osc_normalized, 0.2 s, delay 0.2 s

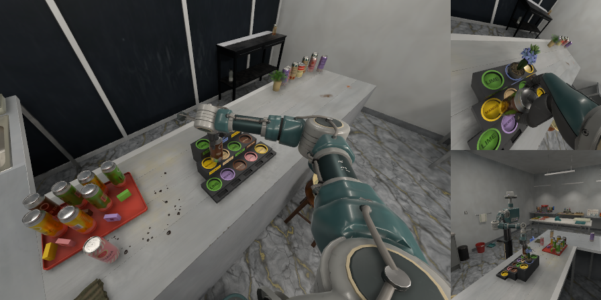R 621 -261 208, 0 0 -100, 70 -72 0, 51, tips 15 14 124, 24 80 126, 6 79 125, -10 42 56, -22 42 51. Base. Head -28 46. Camera 126 -43 718, 61 -32 -72, -47 -88 0

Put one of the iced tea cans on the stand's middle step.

[0.093, -0.284, 0.004, 0.000, -0.003, -0.075, 0.25, 0.000, 0.000, 0.000, 0.000, 0.000, 0.000, 0.000, 0.000, 0.000, 0.000, 0.000, 0.000, 0.000, 0.000, 0.000, 0.000, 0.000, 0.000, 0.000, 0.000]
